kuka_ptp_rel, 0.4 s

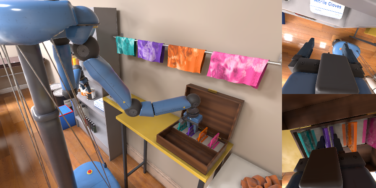R joints 34 27 75 9 -91 -38, 564 -501 69, 25 2 -97, 9 -100 0, 30. L joints 60 -9 119 12 -100 -47, 281 479 53, 25 5 -97, 18 -98 0, 94. Torso joints 755. Base. Camera -179 -928 693, 56 70 -44, 79 -62 1

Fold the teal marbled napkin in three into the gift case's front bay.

R: PTP_REL {A1 -0.03, A2 -0.21, A3 -0.24, A4 -0.01, A5 0.44, A6 -0.04}
L: PTP_REL {A1 0.03, A2 -0.20, A3 -0.35, A4 -0.02, A5 0.52, A6 -0.14}
SET_torso({t1 35.0})
